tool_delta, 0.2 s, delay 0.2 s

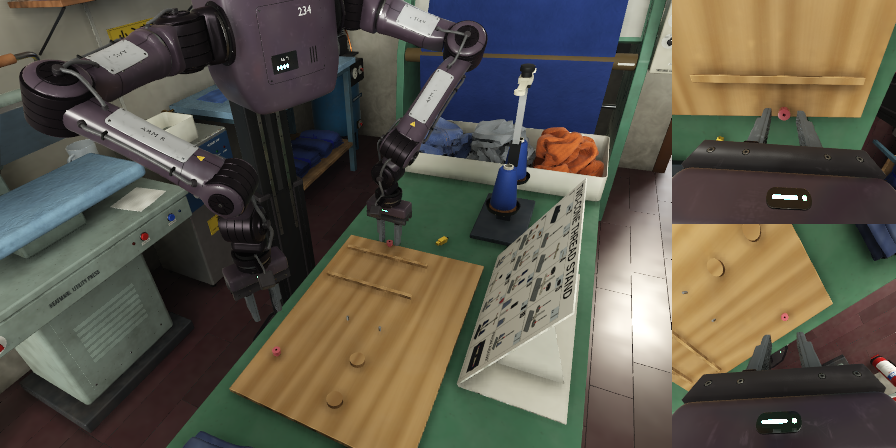R -193 606 598, 0 100 0, -86 0 -52, 36. L 83 719 948, 0 100 0, -85 0 53, 36. Base. Camera 756, -5 57 82, 100 9 0

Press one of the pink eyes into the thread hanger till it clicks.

R499500500 L500499507500501500464 B500500500
